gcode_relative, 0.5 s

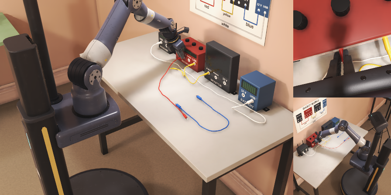R 677 195 856, 42 1 -91, 2 -100 0, 8. Base. Camera -346 -1253 1797, 40 72 -56, 86 -51 -5

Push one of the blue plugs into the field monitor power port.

G91 G1 X-0.4 Y0.3 Z0.7 A0.0 B0.0 C0.0 S22.4
